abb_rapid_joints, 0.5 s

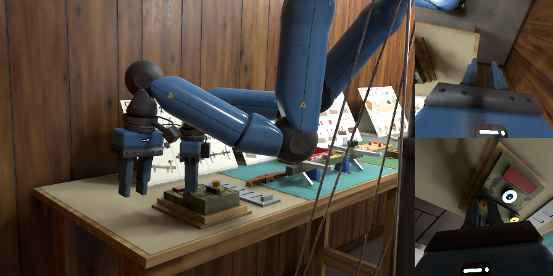R joints -55 30 63 0 -94 -167, 388 221 903, 0 0 -100, 66 -75 0, 20. L joints 50 -6 123 0 -111 -50, 288 462 964, 7 8 -99, 0 100 8, 30. Torso joints 774. Base. Camera -431 922 1226, 72 -67 -18, -67 -74 2
T_ROB_R: MoveAbsJ [-54.7,30.3,63.3,0.3,-93.6,-166.8], vmax, fine, tool0;
T_ROB_R: g_MoveTo 20.0;
T_ROB_L: MoveAbsJ [50.1,-5.8,123.2,0.4,-111.4,-50.1], vmax, fine, tool0;
T_ROB_L: g_MoveTo 30.0;
Set_torso [773.6];
Set_base [0.0,0.0,0.0];

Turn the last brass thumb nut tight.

T_ROB_R: MoveAbsJ [-54.7,30.2,63.4,0.2,-93.4,-122.9], vmax, fine, tool0;
T_ROB_R: g_MoveTo 14.1;
Set_base [0.1,0.1,0.0];
